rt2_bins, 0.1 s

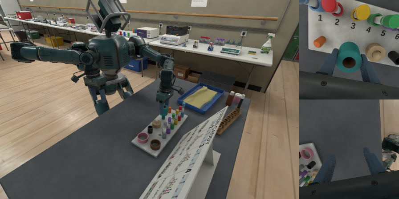R 427 -243 913, 18 0 -98, -92 -35 -17, 60. L 584 64 821, 1 0 -100, 34 -94 0, 46. Base. Camera 1098 -404 1333, -68 49 -55, 57 82 1

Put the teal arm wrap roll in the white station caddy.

0 128 128 128 128 128 128 116 128 128 126 128 128 128 155 128 128 128
